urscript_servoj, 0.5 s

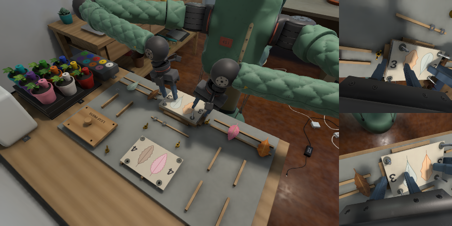R joints 106 63 -100 137 100 -72 83, 540 -188 56, 5 26 -96, 17 95 27, 47. L joints 96 34 -89 124 99 -75 -101, 568 -42 58, -5 -27 -96, -17 -95 27, 47. Torso joints 456. Camera 1068 40 598, -60 -26 -75, -40 92 0
servoj([1.8559, 1.0964, -1.7519, 2.3853, 1.7366, -1.2583, 1.4460]) # right
rq_move(145) # right
servoj([1.6714, 0.5949, -1.5572, 2.1702, 1.7236, -1.3069, -1.7549]) # left
rq_move(146) # left
set_torso([0.456])

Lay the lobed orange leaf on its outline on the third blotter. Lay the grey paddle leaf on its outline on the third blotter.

servoj([1.8744, 1.1017, -1.7273, 2.3828, 1.7730, -1.2784, 1.4408]) # right
servoj([1.6866, 0.5988, -1.5339, 2.1677, 1.7526, -1.3234, -1.7583]) # left
